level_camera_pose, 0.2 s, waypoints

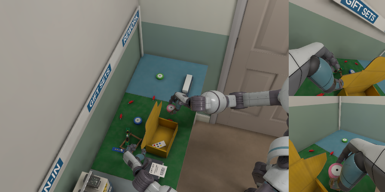R 94 1527 1080, -50 86 -4, -8 0 100, 32, tips 21 22 153, 22 92 155, 9 56 78. L -109 1495 775, 31 56 77, 92 2 -39, 34, tips 22 -31 153, 30 -85 155, 6 -85 154. Camera 1686, -4 79 61, 100 5 0
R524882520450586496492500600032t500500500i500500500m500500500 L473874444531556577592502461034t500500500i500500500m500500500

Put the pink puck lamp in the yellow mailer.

R524882513449586498496500600016t501510499i501491499 Lm500501500
